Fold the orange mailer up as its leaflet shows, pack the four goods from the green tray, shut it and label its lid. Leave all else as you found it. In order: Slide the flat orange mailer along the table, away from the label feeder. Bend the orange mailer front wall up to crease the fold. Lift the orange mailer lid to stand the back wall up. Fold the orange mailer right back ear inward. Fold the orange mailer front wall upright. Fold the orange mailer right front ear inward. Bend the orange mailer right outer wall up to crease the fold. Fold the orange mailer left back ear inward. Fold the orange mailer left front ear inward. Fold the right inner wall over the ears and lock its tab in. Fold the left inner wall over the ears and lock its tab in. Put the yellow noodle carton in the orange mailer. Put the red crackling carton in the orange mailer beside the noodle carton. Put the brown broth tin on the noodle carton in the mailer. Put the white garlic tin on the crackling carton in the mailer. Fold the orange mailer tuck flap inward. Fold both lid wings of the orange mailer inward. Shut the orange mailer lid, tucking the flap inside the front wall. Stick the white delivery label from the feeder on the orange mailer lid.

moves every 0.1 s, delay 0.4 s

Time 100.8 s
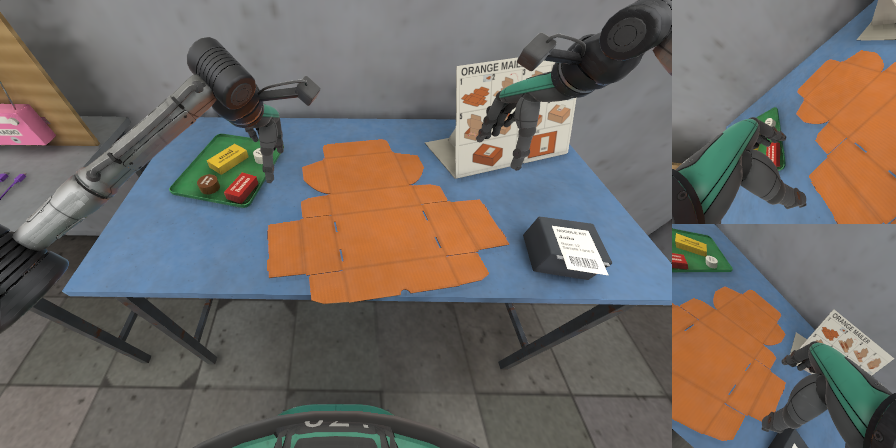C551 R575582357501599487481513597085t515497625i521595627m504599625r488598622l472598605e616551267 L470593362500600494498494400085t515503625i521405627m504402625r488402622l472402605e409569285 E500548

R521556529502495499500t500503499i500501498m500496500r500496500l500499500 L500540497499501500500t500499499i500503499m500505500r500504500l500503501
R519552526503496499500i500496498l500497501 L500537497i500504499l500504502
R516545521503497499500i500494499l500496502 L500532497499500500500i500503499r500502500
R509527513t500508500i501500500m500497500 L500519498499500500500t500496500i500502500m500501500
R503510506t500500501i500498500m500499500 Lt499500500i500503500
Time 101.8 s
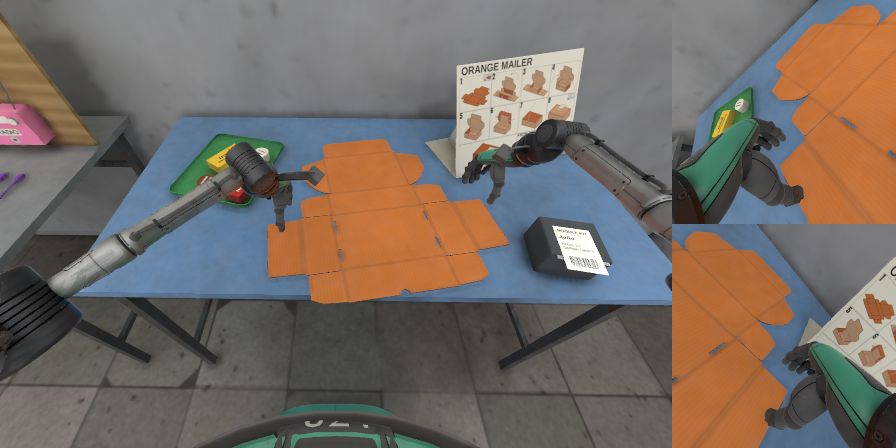C551 R592626378503599489469511594070t515507624i521594626m504590625r488592622l473593608e601563278 L470625360500599489497489401072t515495624i521408625m504409625r488408622l472408608e410577278 E500548

R498516502 L497516503
R496530505 L495530505
R495534505 L496534504
R498526503 L498527502
R500514500 L499515501
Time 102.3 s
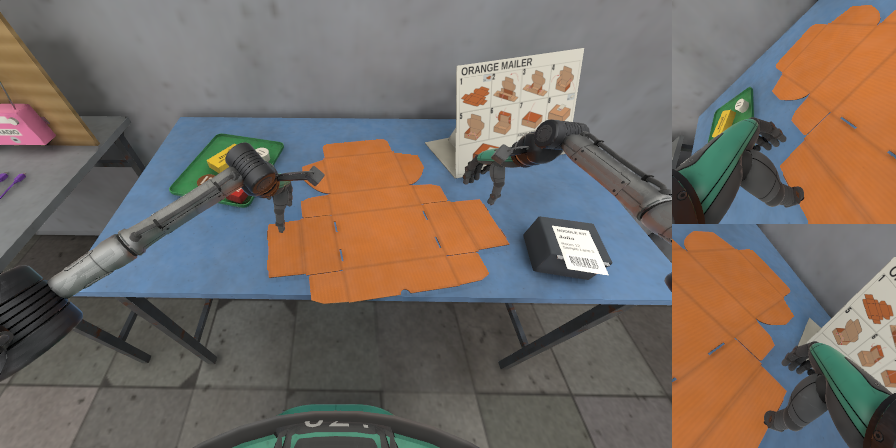C551 R592626378503599490469511594073t515503624i521591626m504591625r488592622l472593608e601564278 L470626360500599489497489401072t515497624i521410625m504409625r488408622l472408608e410577279 E500548

R500505500501500500500
hold
hold
L500500500
hold
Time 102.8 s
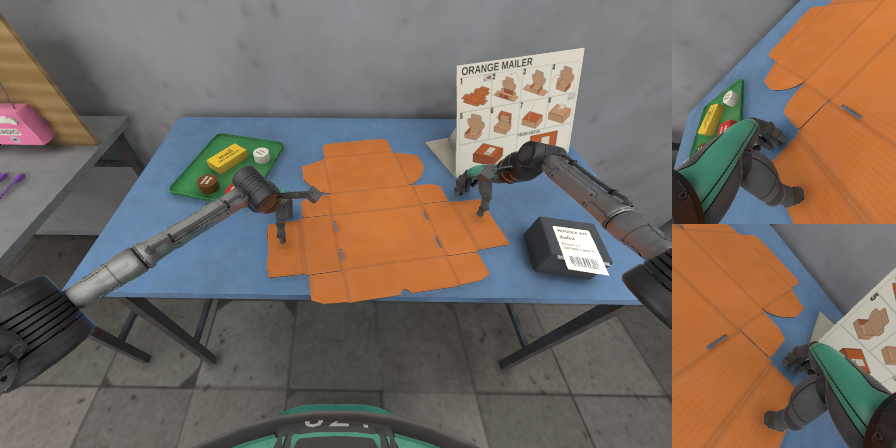C551 R591639380503599490469511594073t515503624i521591626m504591625r488592622l472593608e595567282 L469638361500599489497489401072t515497624i521410625m504409625r488408622l472408608e413581277 E500548

R500501499 L500501499
R500502499 L500502499
R500503499 L500503499
L500502500
R500501500
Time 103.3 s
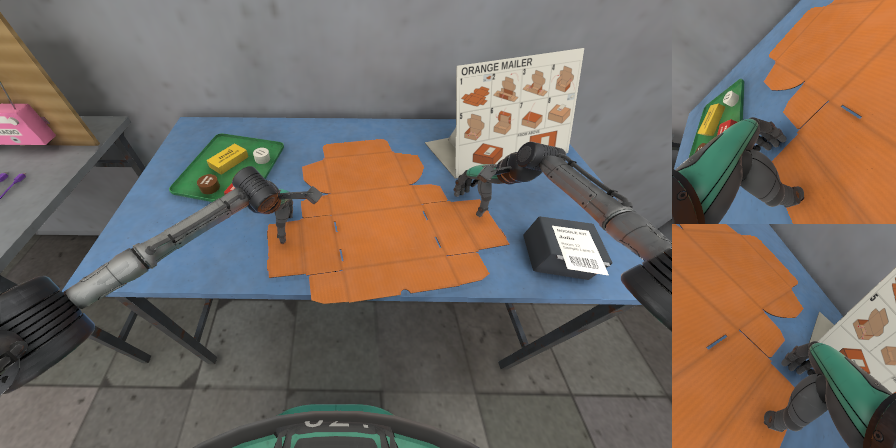C551 R591639380503599490469510594073t515503624i521591626m504591625r488592622l472593608e595568282 L469638361500599489497489401072t515497624i521410625m504409625r488408622l472408608e413581277 E500548

L500500500
hold
hold
L500500500
R500501499 L500501500
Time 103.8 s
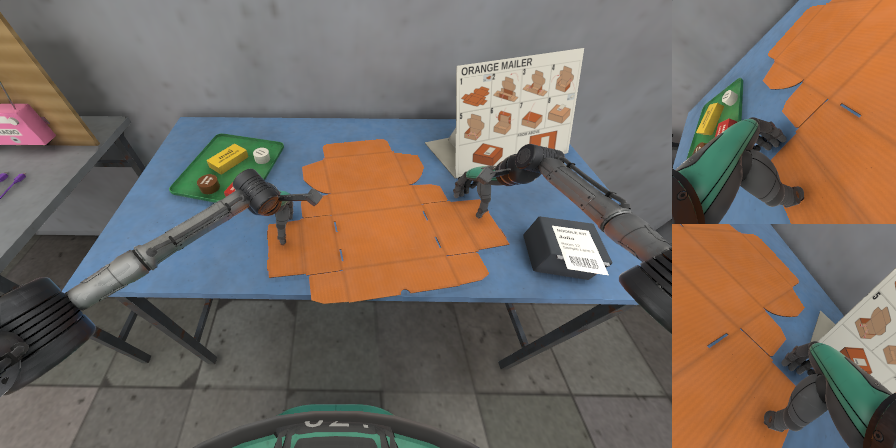C551 R591640380503599490469510594073t515503624i521591626m504591625r488592622l472593608e594568282 L469640361500599489497489401072t515497624i521410625m504409625r488408622l472408608e413581277 E500548

R500503499 L500502500
L500503499
R500502500 L500503499m500499500
Li501499500
hold
L500503499
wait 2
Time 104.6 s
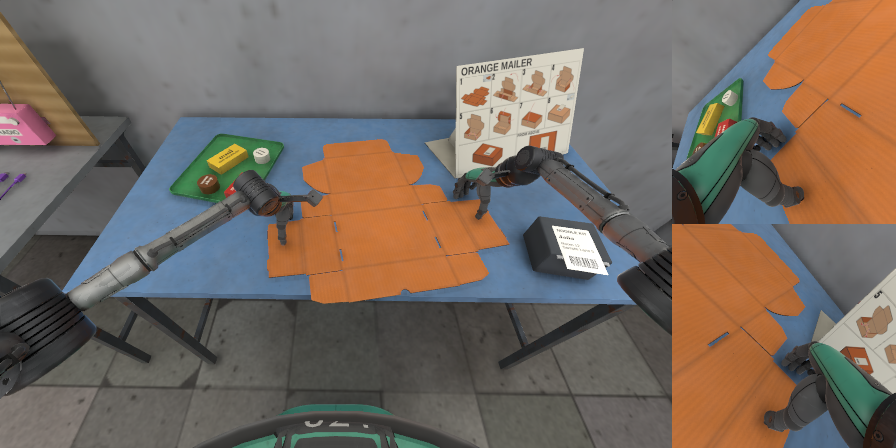C551 R591641380503599490469510594073t515503624i521591626m504591625r488592622l472593608e594568282 L469640362500600490497490401072t515497624i521410625m504410625r488408622l472408608e413581277 E500548

R500502500
Lm499499501
R500503500m500501500
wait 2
R499503499 L499504499m500498501
R494502496 L497503495
R488502492498500499500 L494503490498501500500
R485502486i501500500m500501501 L490503487
R484502481498501500500 L487502487497502500500m500502500
R484502478499502500500 L485502487498502501500i499501500
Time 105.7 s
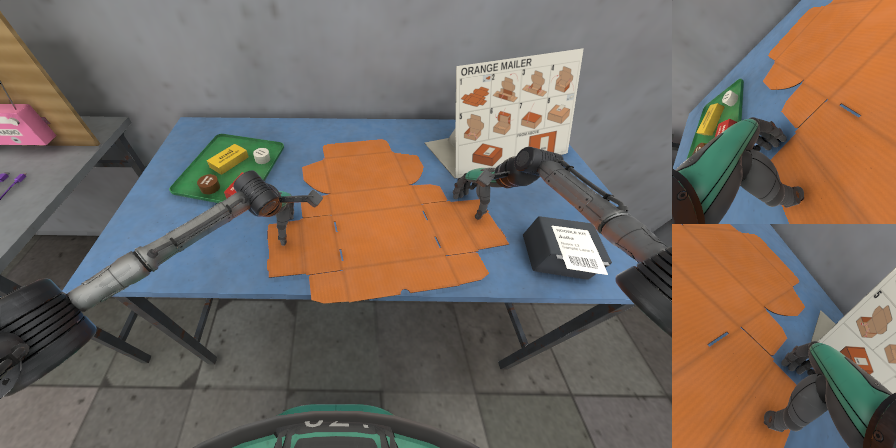C551 R590641380503600491469509595073t515503624i520590626m504590625r488592622l472593608e594569281 L469640361500600491497491400073t515497624i521409625m504409625r488408622l472408608e412582277 E500548

R483502476499502500500 L483502487498502501500m500503500
R483502475498502500500m500499500 L483502487498502500500i499502500m500502500
R483501475498502500500 L483501488498503500500m500502500
R483501476498502500500m500498500 L484501488499503500500
R483501476499502500500 L484501487
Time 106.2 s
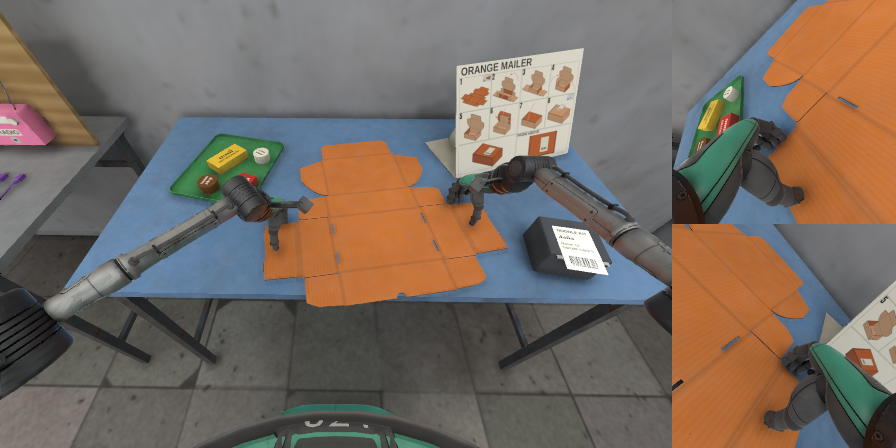C551 R583641372504600491471510595074t515503624i521591625m504592626r488592622l472593608e602570273 L464640356499599490494490401074t515497624i521408625m504408626r488408622l472408608e406581272 E500548

R483501476499502500500i501499499 L484501487499502500500i501501501
R483500476499502500500 L484501488499503500500
R483500476499502501500 L484501488499503500500
R483500477499503501500 L484501488499502500500
R484500477i501500501 L484501488499502500500m500499500
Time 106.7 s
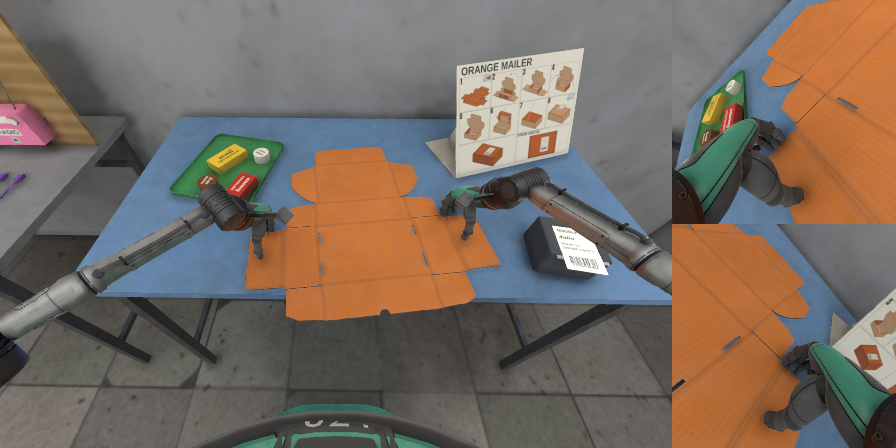C551 R576641362503599490474511596073t515503624i521591625m504591626r488592622l472593608e607571266 L457640351499599489491489401072t515497624i520409625m504410625r488408622l472408608e399579267 E500548

R484500477499502500500i501499501 L484501488499503500500i500501500
R485500477500502500500 L483501488
R484501477500503500500 L484501487499502500500
R484501477499503500500 L484500487499502500500
R485500479499502500500i500499501 L485500488500503500500
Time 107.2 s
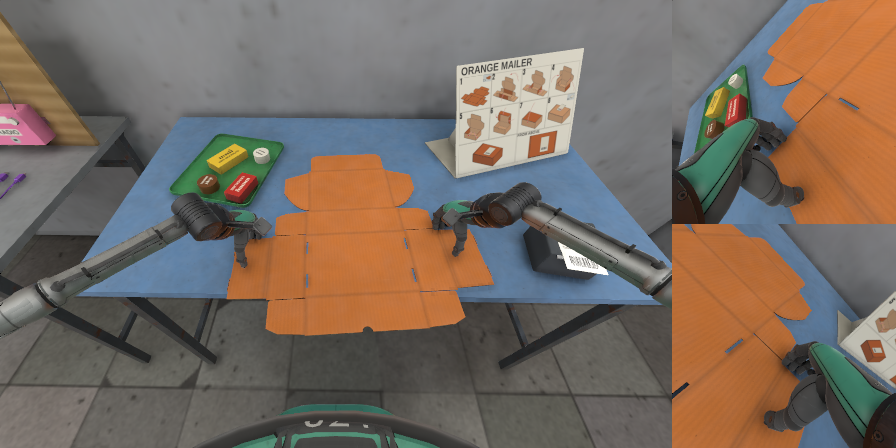C551 R568641350502599489479511597073t515503624i521591624m504590626r488592622l472593608e611570259 L449639345498599489487489402073t515497624i521409626m504410625r488408622l472408608e392575261 E500548

R490500486 L490501493i499501499
Ri499498501 L496501497
L499500500499500500500
Ri499498500
hold
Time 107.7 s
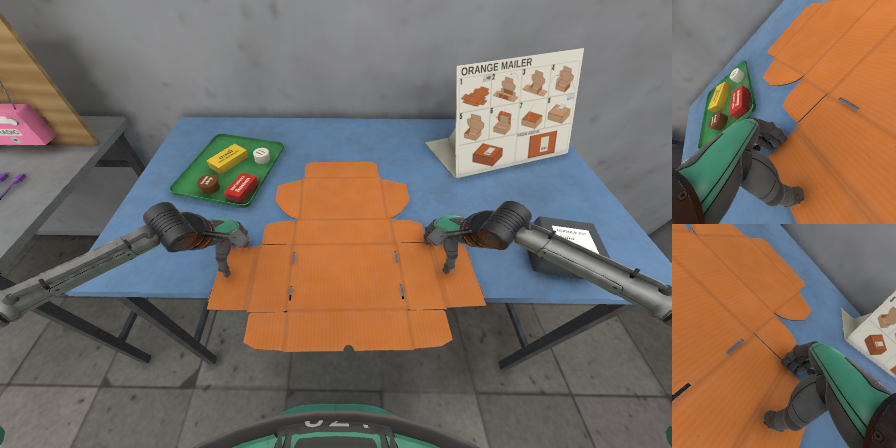C551 R560640339502599489483511598073t515503624i522591625m504590626r488592622l472593608e613571254 L441639339498599489482489402073t515497624i522409626m504409625r488408622l472408608e386570255 E500548

Li500501501
Ri500499499 L501500500e503505498
Li500500501e507515492
Le512524487
Ri500499500 Le515528485
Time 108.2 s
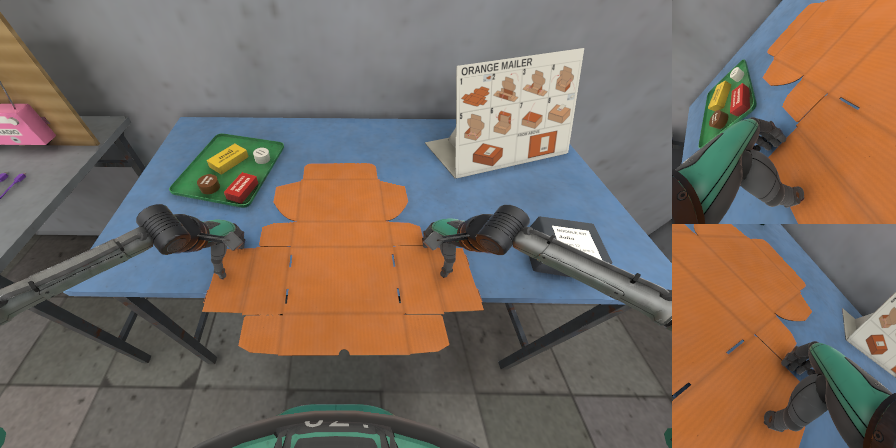C551 R559640338502599489483511598073t515503624i521591626m504590626r488592622l472593608e614571253 L440639338498599489482488402073t515497624i521410625m504409625r488408622l472408608e385569254 E500548

L501500500e519529485
Le523530485
L501500500e527531485
L501500500i501499499e530531486
Le534530487
